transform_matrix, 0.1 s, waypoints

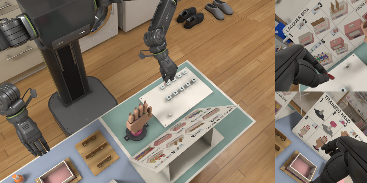R 480 -339 1045, 0 0 -100, 100 0 0, 81, tips 13 -10 103, 18 89 104, 3 90 105, -11 90 102, -24 88 86. L 532 224 980, 10 0 -99, -99 -4 -10, 0, tips 13 -32 105, 14 -43 105, 5 -37 57, -9 -35 51, -18 -33 47. Base. Camera 921 -295 1880, -39 36 -85, 62 78 4
right matrix: 0.001 1.000 -0.003 0.480 1.000 -0.001 -0.002 -0.339 -0.002 -0.003 -1.000 1.045; gripper: 0.081; thumb: 0.013 -0.010 0.103; index: 0.018 0.089 0.104; middle: 0.003 0.090 0.105; ring: -0.011 0.090 0.102; little: -0.024 0.088 0.086
left matrix: 0.038 -0.994 0.102 0.532 -0.999 -0.038 0.005 0.224 -0.001 -0.102 -0.995 0.980; gripper: 0.000; thumb: 0.013 -0.032 0.105; index: 0.014 -0.043 0.105; middle: 0.005 -0.037 0.057; ring: -0.009 -0.035 0.051; little: -0.018 -0.033 0.047
base: 0.000 0.000 0.000

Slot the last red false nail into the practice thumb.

right matrix: 0.000 1.000 -0.001 0.480 1.000 0.000 -0.001 -0.339 -0.001 -0.001 -1.000 1.045
left matrix: 0.035 -0.994 0.100 0.553 -0.999 -0.035 -0.001 0.139 0.004 -0.100 -0.995 1.008; thumb: 0.013 -0.037 0.103; index: 0.014 -0.042 0.104; ring: -0.008 -0.034 0.052; little: -0.017 -0.033 0.048
